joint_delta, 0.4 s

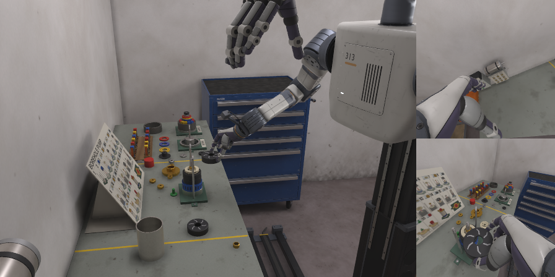R joints -41 47 5 127 -8 -80 137, 328 -477 999, 50 -5 -86, -10 -100 0, 45, tips 14 6 125, 15 87 126, 6 45 62, -10 43 56, -22 42 51. L joints 117 45 -76 101 85 -98 55, 530 191 1496, 0 0 -100, -100 0 0, 96, tips 15 12 123, 21 -106 124, 4 -106 125, -13 -107 122, -28 -104 102. Torso joints 915. Base. Camera 823 665 1589, -35 -85 -39, -92 38 -1

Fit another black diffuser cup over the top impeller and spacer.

R622520514416576438482485t502518499i501483499m500500500r500500500l500500500 L500499500497500499498500 T499 B500500500
